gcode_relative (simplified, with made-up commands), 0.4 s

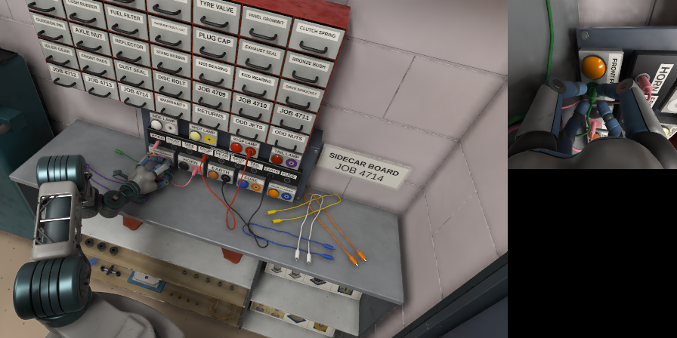R 667 245 754, 98 -14 -14, 0 -71 71, 32, tips 0 -26 157, 22 0 158, 0 25 157, -22 0 157. Base. Camera -96 -232 1644, 70 12 -70, 30 -94 14

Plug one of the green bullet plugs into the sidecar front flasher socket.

G91 G1 X-48.0 Y-1.5 Z9.8 A0.0 B0.1 C0.1 S33.4
